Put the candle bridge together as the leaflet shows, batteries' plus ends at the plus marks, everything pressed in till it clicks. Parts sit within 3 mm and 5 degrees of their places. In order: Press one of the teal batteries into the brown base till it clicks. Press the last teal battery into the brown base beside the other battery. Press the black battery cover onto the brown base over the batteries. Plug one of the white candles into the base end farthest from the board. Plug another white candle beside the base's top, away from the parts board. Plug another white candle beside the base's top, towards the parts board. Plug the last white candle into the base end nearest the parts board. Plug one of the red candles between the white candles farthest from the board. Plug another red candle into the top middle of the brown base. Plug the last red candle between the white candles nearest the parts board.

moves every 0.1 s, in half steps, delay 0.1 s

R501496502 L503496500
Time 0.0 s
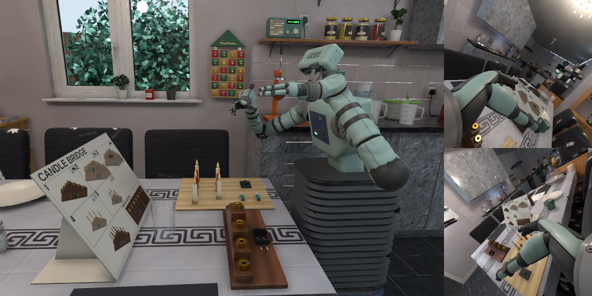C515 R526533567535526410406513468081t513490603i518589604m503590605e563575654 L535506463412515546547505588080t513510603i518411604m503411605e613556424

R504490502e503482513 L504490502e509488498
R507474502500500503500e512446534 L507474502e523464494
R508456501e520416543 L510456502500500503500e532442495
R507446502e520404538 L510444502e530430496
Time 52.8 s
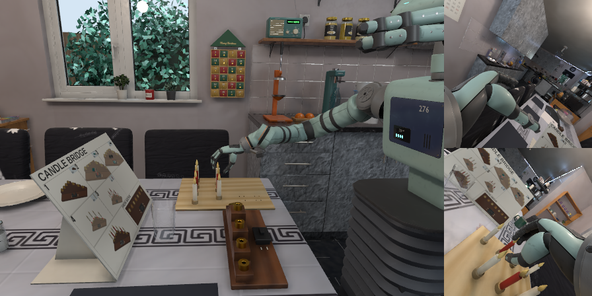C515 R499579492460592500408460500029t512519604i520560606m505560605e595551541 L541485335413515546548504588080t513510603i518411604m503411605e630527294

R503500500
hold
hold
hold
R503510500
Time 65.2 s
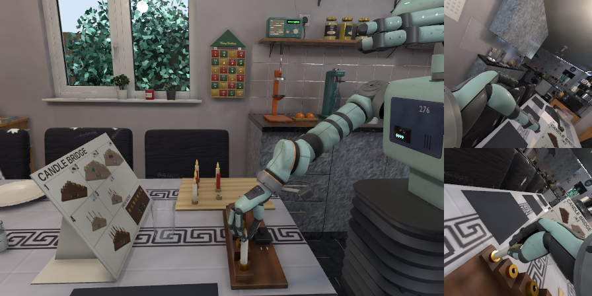C515 R513581387494600498405493470005t513528604i520544605m506547603e570550463 L541486334413515546548504588080t513510603i518411604m503411605e630527294

R505442506t500491500i501514499m500510501
R502436519500502503500t500490500i500515500m500511502e488484510
R499434534499504506500t500493501m500509502e482486525
R495436558498504507500i499505501e481492546
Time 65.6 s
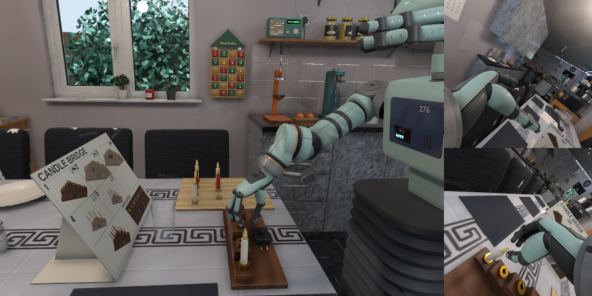C515 R513571389493600498405492471022t513521604i521555604m506555604e568547463 L541485334413515547548504588080t513510603i518411604m503411605e630527294

R493438580498506510500m500502501e486502563
R494446595497506515500e494514572
R495458602497508518500m500501500e500522580
R493470606498510520500e505522583
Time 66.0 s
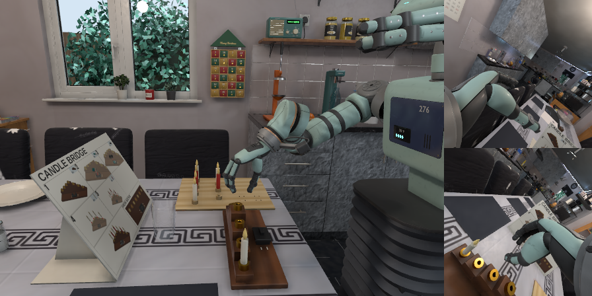C515 R512558404484599496405484475029t513518605i520560605m506559605e565548477 L541485334413515547548504588080t513510603i518411604m503411605e630527294

R492478607499510521500
R492484607496510521500
R491488610496510521500
R491492610498510520500e530510594
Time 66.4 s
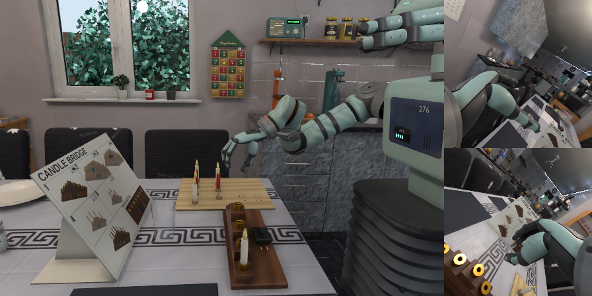C515 R509552427469595495407468482030t513518605i520560605m506560605e568553496 L541485334413515547548504588080t513510603i518411604m503411605e630527294

R491496610499512518500e533502592
R490498608500512516500e536500586
R490500608500512513500e540498581
R490502608499512508500e542492577
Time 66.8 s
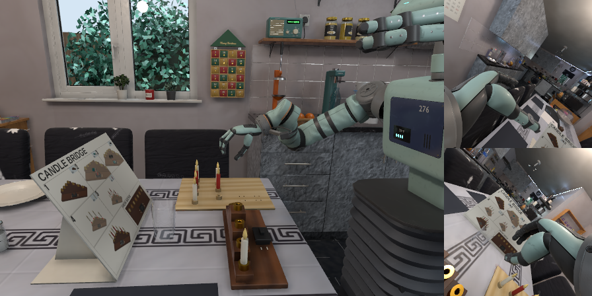C515 R506551451455589497411455490030t513518605i520560605m506560605e576555516 L541485334413515547548504588080t513510603i518411604m503411605e630527294

R489504607501512504500e544486573
R489508607501512502500e543484566
R490510608499512498500e545480562
R489512607499512496500e542478556
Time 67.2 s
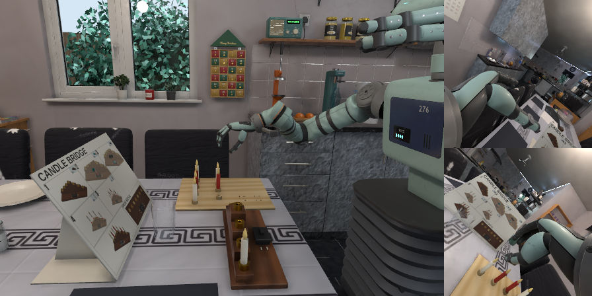C515 R504553474452587501413452498030t513518605i520560605m506560605e585552532 L541485334413515547548504588080t513510603i518411604m503411605e630527294

R487514605501512494500e540474550
R487520605499510493500
R489526604499510493500
R491534600498510494500
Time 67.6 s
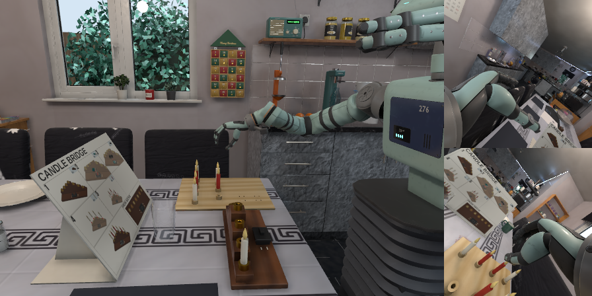C515 R501557498455589504411455505030t513518605i520560605m506560605e595546544 L541485335413515547548505588080t513510603i518411604m503411605e630527294

R490542596498508494500
R491554587499506496500
R494562575500506497500
R497558551
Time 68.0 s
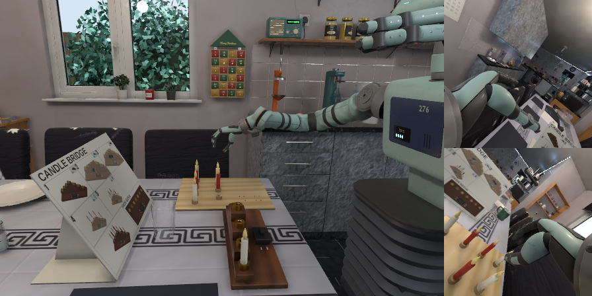C515 R498567519460591505409459511030t513518605i520560605m506560605e602544550 L541485335413515547548504588080t513510603i518411604m503411605e630527294

R500548528500504500500
R502532512
R503516503
R503506500
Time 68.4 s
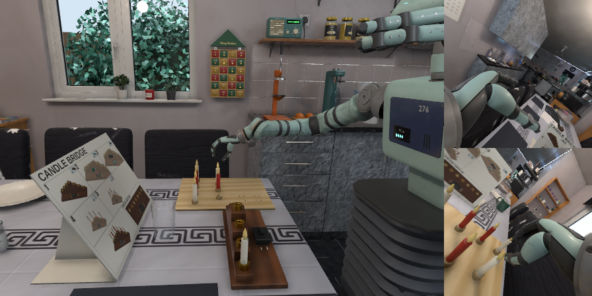C515 R498578527461592506409460514030t513518605i520560605m506560605e605547549 L541485335413515546548505588080t513510603i518411604m503411605e630527294

R502502499
R502500499
hold
hold
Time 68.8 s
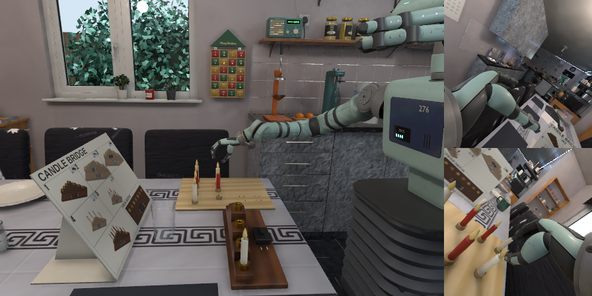C515 R498579527460592506409460514030t513518605i520560605m506560605e605548549 L541485335413515546548505588080t513510603i518411604m503411605e630527294

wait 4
R502498499
hold
hold
hold
R503510500
R503526500
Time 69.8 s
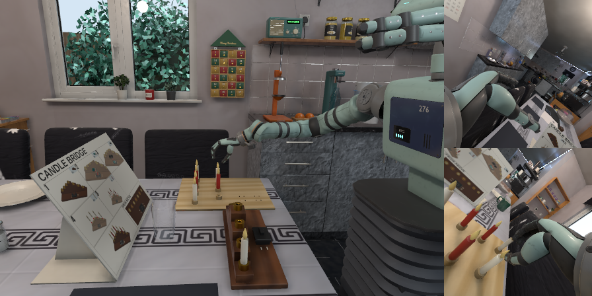C515 R498580526460592506409460514030t513518605i520560605m506560605e605548549 L541485335413515546548504588080t513510603i518411604m503411605e630527294

R500542500
R500552500e499522486
R500548500
R503540500
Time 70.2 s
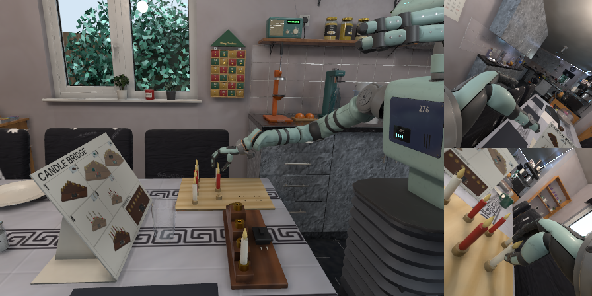C515 R497590526461592506409460514030t513518605i520560605m506560605e606553546 L541485335413515546548504588080t513510603i518411604m503411605e630527294

R503530500
R503522500
hold
hold
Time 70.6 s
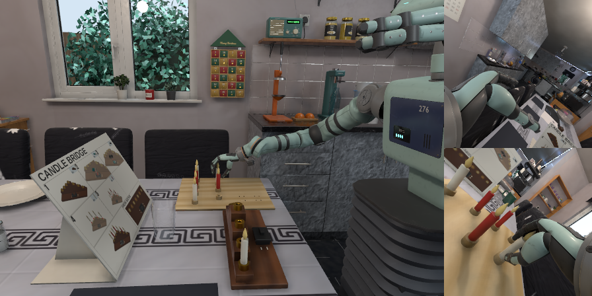C515 R498596526460592506409460514030t513518605i520560605m506560605e606556544 L541485335413515546548505588080t513510603i518411604m503411605e630527294

hold
Rt500508499i500495500m500495500
Rt500513499i500489500m500489500
Rt500510499m500491500
Rt500504499i500498499m499499499
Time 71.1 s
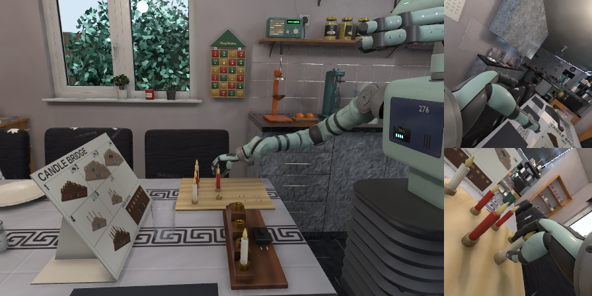C515 R498596526460592506409460514015t513526604i520553606m506553605e606556544 L541485335413515546548504588080t513510603i518411604m503411605e630527294

Rt500507498i499499499m499498498
Rt500508497
R500494500t500505498
R500486500t500504499i500498499
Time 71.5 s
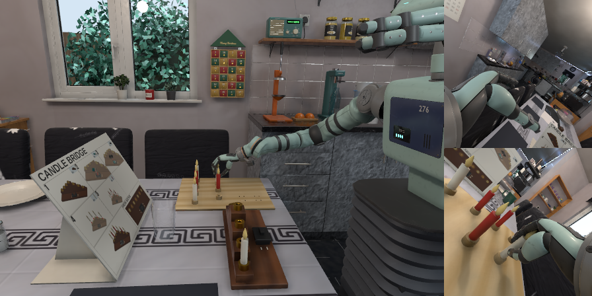C515 R498596526461592506409460514012t513529603i520553605m505553605e606556544 L541485335413515546548504588080t513510603i518411604m503411605e630527294

R503478500i500497499
R503472500
R503474500t500505499i500498500
R503484500
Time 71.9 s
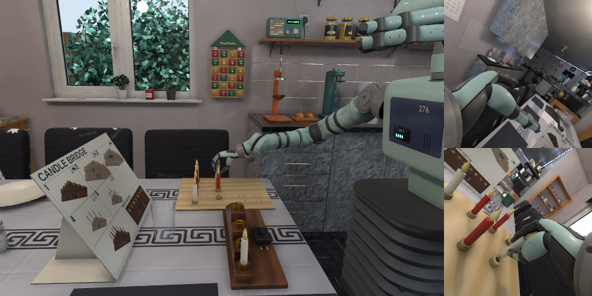C515 R497592526460592506409460514012t513528604i520552605m505553604e606555545 L541485335413515546548505588080t513510603i518411604m503411605e630527294

R500492500
hold
Ri499498499
R503496500
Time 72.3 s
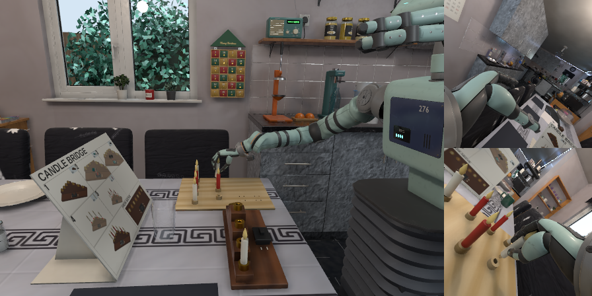C515 R497591526461592506409460514012t513528604i520552605m505553604e606554546 L541485335413515546548504588080t513510603i518411604m503411605e630527294

Rt500505499m500497500
R503488500
R503472497
R502450490500498500500t499506498
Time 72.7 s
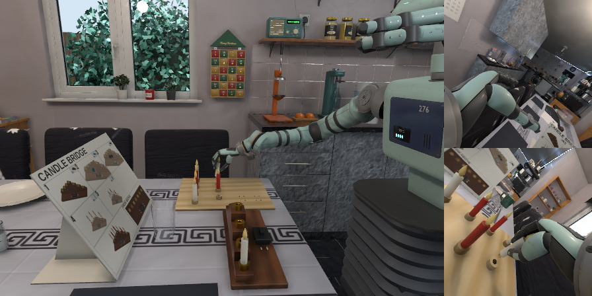C515 R498589526460592506409460514011t513528604i519552605m505553605e606554546 L541485335413515546548504588080t513510603i518411604m503411605e630527294

R505426478500494503500
R509414460500494503500
R512416439500492503500e482476507
R515426423501492504500m500497499e477486498
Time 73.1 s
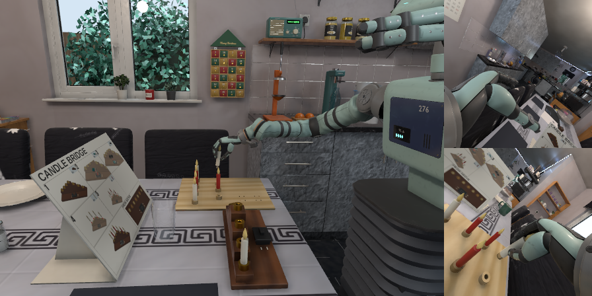C515 R499574520459591505410459510011t512529604i519552605m505553605e605549548 L541485335413515546548505588080t513510603i518411604m503411605e630527294

R516438412501490507500t500507498i500497499m500496498
R516448405499488506500
R516456402499488506500t501509497i500496499m500495498
R516464399501488504500t500508498i500497500m500496499
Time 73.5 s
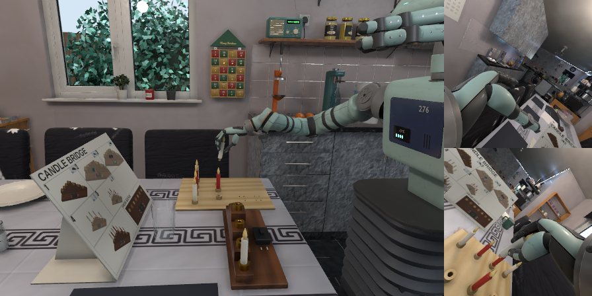C515 R501562500455589502411455503011t512529604i520551604m505552605e599548546 L541485335413515546547504588080t513510603i518411604m503411605e630527294

R517468397500488503500t501509498
R515472395498488501500t501509497i499497499e451514452
R515476395497486500500t501510497i499496499m500494498
R515478395499486498500
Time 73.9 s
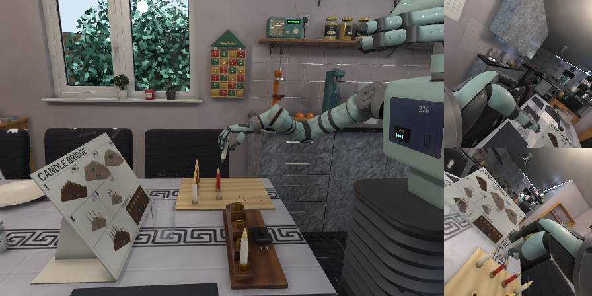C515 R504555477453588498412453495010t513529604i520551605m505553605e590552537 L541485335413515546547504588080t513510603i518411604m503411605e630527294

R515482395500486497500
R515486395501488494500
R515490395501488492500e452502425
R515496395500488490500e457496424
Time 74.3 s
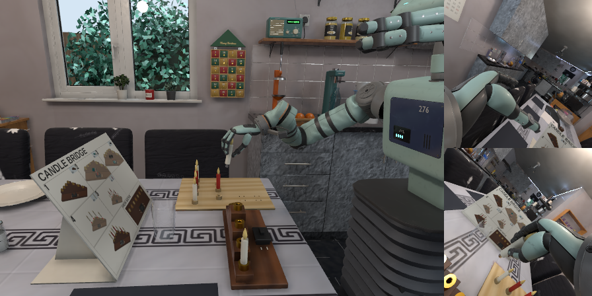C515 R508553453457590494411456487010t513529604i520551605m505552605e579555522 L541485334413515546547504588080t513510603i518411604m503411605e630527294

R515502395500488490500
R515510395501488492500
R513522399501490492500
R514538406499492493500
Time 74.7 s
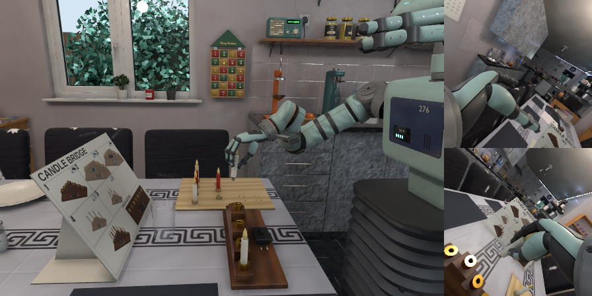C515 R510555429464593491410463478010t513529604i520551605m505552605e571555504 L541485334413515546547504588080t513510603i518411604m503411605e630527294

R515552416499492496500e497506446
R511558437500494497500
R508554462500494497500
R506542482
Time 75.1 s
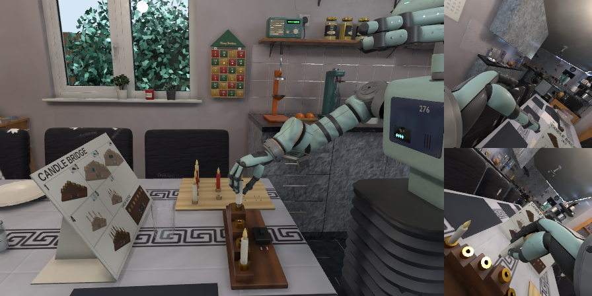C515 R513567412468594491409467474010t513529604i520551605m505552605e570557491 L541485334413515546547504588080t513510603i518411604m503411605e630527294

R505524496t500508497m500495498
R503510503t500507498i499497499m500496498
R501504504
Rm500496499
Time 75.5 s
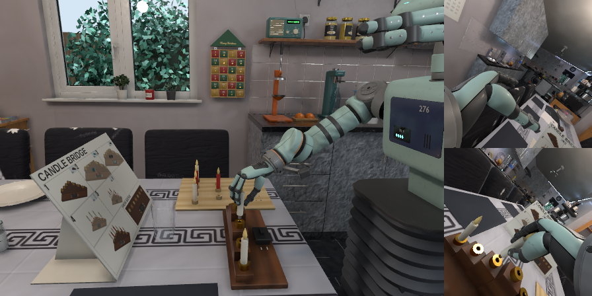C515 R513572411469594490410467473010t512529604i520551605m505552605e572559490 L541485334413515546548504588080t513510603i518411604m503411605e630527294

R501498502i500498499
R501498502
hold
R503498503
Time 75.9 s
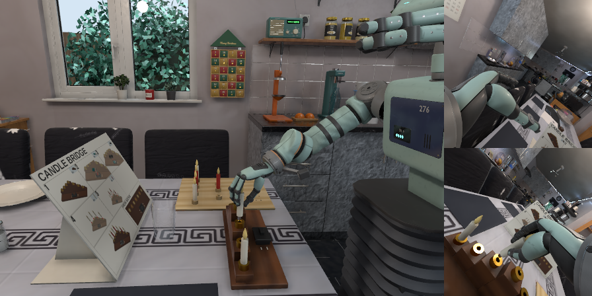C515 R513572411469594490410467473010t512529604i520551605m505552605e572559490 L541485334413515546548504588080t513510603i518411604m503411605e630527294

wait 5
R503496503
hold
hold
R501498504503500497500
R502498506506500495500
R503502503505500496500
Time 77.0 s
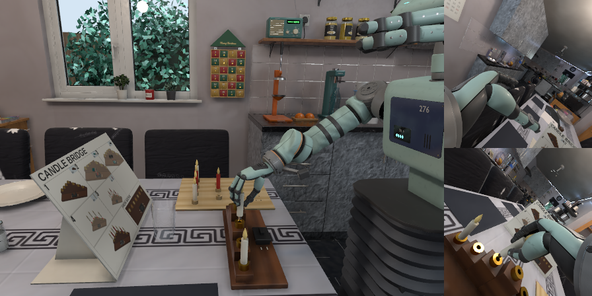C515 R513573411469595491409468472010t512529604i520551605m505552605e572559490 L541485334413515546548504588080t513510603i518411604m503411605e630527294

R501506502
R501508502
R503508503
R503508503
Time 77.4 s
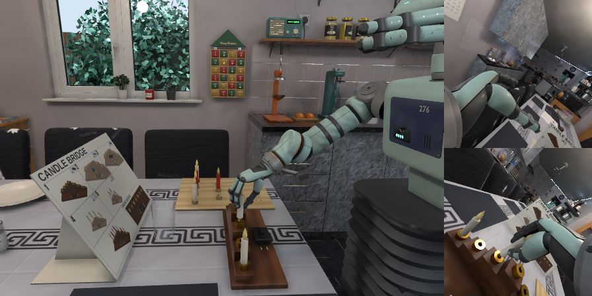C515 R513574411471595493409470472010t512529604i520551605m505552605e572559490 L541485334413515546548504588080t513510603i518411604m503411605e630527294

R503506503
R503502500
hold
hold
